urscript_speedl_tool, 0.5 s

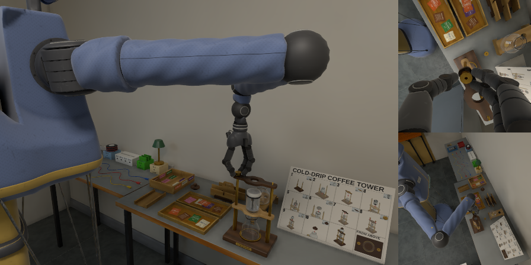R 172 426 1024, 1 100 0, 89 -1 45, 26, tips 0 -25 176, 15 24 178, -15 23 178. Base. Camera 735, 1 25 97, 100 -2 0

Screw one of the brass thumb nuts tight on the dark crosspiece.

speedl(in_tool([-0.003, 0.000, -0.003, 0.01, 0.01, -0.81]), a=5)
rq_move(184)
set_thumb([0.000, -0.008, 0.000])
set_index([0.000, 0.009, 0.000])
set_middle([0.000, 0.009, 0.000])
set_base([0.000, 0.000, 0.000])
